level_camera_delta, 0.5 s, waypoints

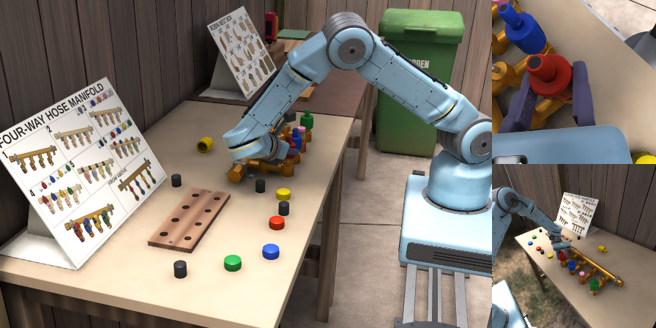R 121 588 1289, 66 42 62, 68 1 -73, 37. Camera 662, 0 44 90, 100 0 0

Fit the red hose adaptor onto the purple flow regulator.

R501505500499500500519
